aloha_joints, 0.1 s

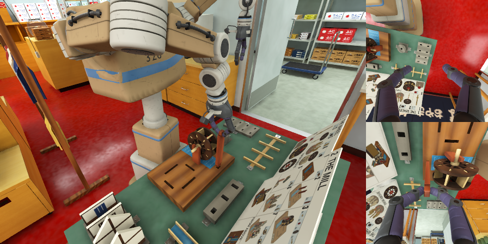R joints 101 16 -113 102 -55 3 11, 387 -83 208, 7 24 -97, -97 26 0, 7, tips 0 -12 145, 0 11 146. L joints 140 44 -125 124 -73 30 73, 320 309 362, 0 0 -100, 0 100 0, 66, tips 0 42 146, 0 -41 146. Torso joints 618. Base. Camera 544 -589 597, -44 71 -55, 86 51 -4
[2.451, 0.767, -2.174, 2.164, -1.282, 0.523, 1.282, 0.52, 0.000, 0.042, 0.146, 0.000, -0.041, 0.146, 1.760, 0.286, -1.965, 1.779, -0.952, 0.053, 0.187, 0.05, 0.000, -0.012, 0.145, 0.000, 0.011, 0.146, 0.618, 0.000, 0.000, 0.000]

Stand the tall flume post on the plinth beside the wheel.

[2.451, 0.767, -2.174, 2.164, -1.282, 0.523, 1.282, 0.53, 0.000, 0.042, 0.146, 0.000, -0.041, 0.146, 1.756, 0.285, -1.966, 1.778, -0.949, 0.048, 0.186, 0.00, 0.000, 0.000, 0.141, 0.000, -0.005, 0.138, 0.618, 0.000, 0.000, 0.000]
